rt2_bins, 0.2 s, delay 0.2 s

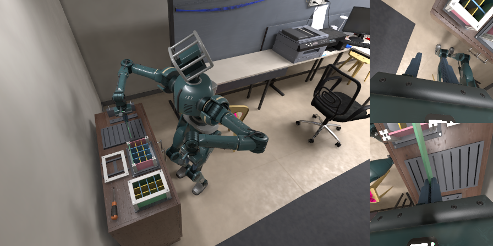R 408 -272 996, 0 0 -100, 94 -34 0, 3. L 349 330 1079, 0 0 -100, 0 -100 0, 44. Base. Camera 741 727 1975, -46 -52 -72, -75 67 -1

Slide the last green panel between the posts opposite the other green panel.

0 122 164 128 128 128 128 255 128 128 128 128 128 128 154 128 128 128
